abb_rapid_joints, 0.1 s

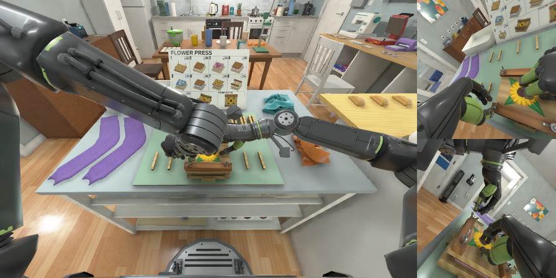R joints 81 53 -88 110 138 -37 -62, 409 -38 880, 1 50 -87, 1 86 50, 12, tips 15 34 124, 24 61 125, 6 60 126, -10 40 66, -21 39 60. L joints 128 13 -109 126 95 -93 146, 355 62 916, 1 -1 -100, -75 -66 0, 13, tips 15 -33 125, 24 -60 125, 6 -61 126, -10 -41 66, -22 -39 59. Torso joints 288. Base. Head 0 46. Camera 102 -2 1258, 70 0 -72, 0 -100 0
T_ROB_R: MoveAbsJ [81.3,52.8,-88.3,110.0,137.6,-36.6,-61.8], vmax, fine, tool0;
T_ROB_R: g_MoveTo 11.7;
T_ROB_R: Set_thumb [15.0,33.8,123.8];
T_ROB_R: Set_index [23.6,60.5,125.1];
T_ROB_R: Set_middle [6.2,60.4,125.8];
T_ROB_R: Set_ring [-9.8,40.3,65.8];
T_ROB_R: Set_little [-21.2,39.3,59.6];
T_ROB_L: MoveAbsJ [127.8,13.2,-108.5,125.6,94.7,-93.4,146.1], vmax, fine, tool0;
T_ROB_L: g_MoveTo 12.5;
T_ROB_L: Set_thumb [15.0,-33.1,124.7];
T_ROB_L: Set_index [23.7,-60.5,125.3];
T_ROB_L: Set_middle [6.0,-60.9,125.7];
T_ROB_L: Set_ring [-9.9,-40.7,65.6];
T_ROB_L: Set_little [-21.6,-39.3,59.1];
Set_torso [288.2];
Set_base [0.0,0.0,0.0];
Set_head [-0.1,45.9];

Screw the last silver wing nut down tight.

T_ROB_R: MoveAbsJ [81.0,52.7,-88.3,109.9,137.6,-36.6,-62.1], vmax, fine, tool0;
T_ROB_R: g_MoveTo 19.2;
T_ROB_R: Set_thumb [15.0,25.8,125.8];
T_ROB_R: Set_ring [-9.9,40.3,65.6];
T_ROB_R: Set_little [-21.4,39.3,59.2];
T_ROB_L: MoveAbsJ [126.6,9.3,-110.0,120.2,101.3,-96.0,155.8], vmax, fine, tool0;
T_ROB_L: g_MoveTo 12.0;
T_ROB_L: Set_thumb [15.2,-33.1,124.8];
T_ROB_L: Set_index [23.5,-59.8,125.5];
T_ROB_L: Set_middle [6.0,-61.0,125.7];
T_ROB_L: Set_ring [-9.9,-40.7,65.7];
T_ROB_L: Set_little [-21.1,-39.4,58.3];
Set_base [-0.1,-0.2,0.0];
Set_head [0.0,45.9];
